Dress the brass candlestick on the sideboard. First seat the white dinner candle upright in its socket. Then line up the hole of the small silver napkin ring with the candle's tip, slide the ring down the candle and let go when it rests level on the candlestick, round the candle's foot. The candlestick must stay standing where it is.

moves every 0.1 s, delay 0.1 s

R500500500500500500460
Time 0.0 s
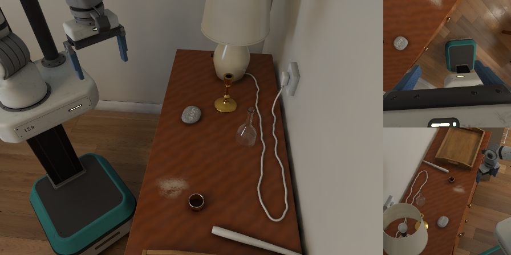C547 R443607405501600500422500437110e362518438

R504502497500499500460
R510506491501499501460
R521514482502497502460
R532522472502495503463
R539527465502494503500
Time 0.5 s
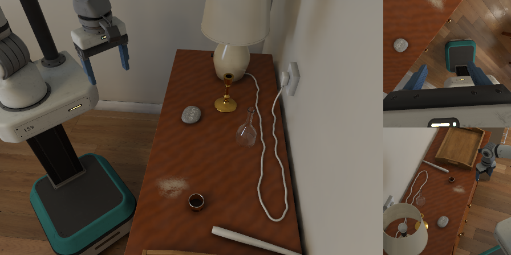C547 R449611400499600502424500435078e369519435

R542530463502493502500
R543531462502493500500
R544533462501492499500
R544534462501492499500
R544535462500491498500
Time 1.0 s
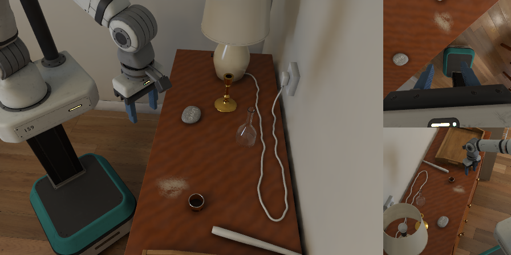C547 R471627380496600505433501426055e397528419

R544535462500491497500
R543535463499491496500
R543536463499491495500
R544537463498491495500
R543538463497491494500
